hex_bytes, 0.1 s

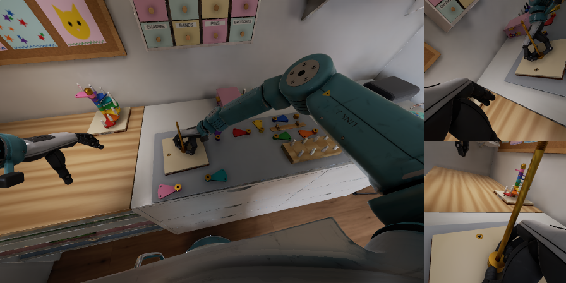R -125 516 348, -27 89 -37, -86 -5 51, 13, tips 17 27 106, 17 66 107, 6 43 72. L -371 366 212, 0 100 0, -22 0 -98, 96, tips 15 12 123, 21 -106 124, 4 -106 125. Base. Head -12 52. Camera 537, 0 79 62, 100 0 0

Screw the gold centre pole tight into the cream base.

8078027FF71C7C99CFFFF80D8027F880380E803800800800800800800800800800000800800800800800800800800800800800800800800
